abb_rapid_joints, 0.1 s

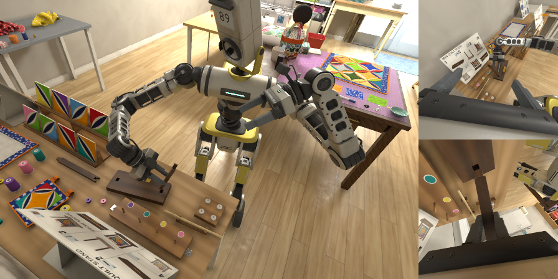R joints 42 54 -41 99 -75 85 129, 412 -189 954, -13 66 -74, -98 4 20, 25. L joints 79 38 -28 123 -83 85 0, 362 57 1277, 33 -78 -53, -94 -23 -25, 110. Torso joints 436. Base. Camera 888 47 1659, -72 -12 -69, -24 97 8
T_ROB_R: MoveAbsJ [42.3,54.4,-40.8,98.9,-74.7,84.7,129.3], vmax, fine, tool0;
T_ROB_R: g_MoveTo 24.8;
T_ROB_L: MoveAbsJ [79.2,38.3,-27.8,123.1,-82.7,85.1,-0.3], vmax, fine, tool0;
T_ROB_L: g_MoveTo 110.0;
Set_torso [436.0];
Set_base [0.0,0.0,0.0];

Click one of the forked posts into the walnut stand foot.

T_ROB_R: MoveAbsJ [42.0,54.5,-40.8,98.9,-74.8,84.5,129.0], vmax, fine, tool0;
T_ROB_R: g_MoveTo 14.8;
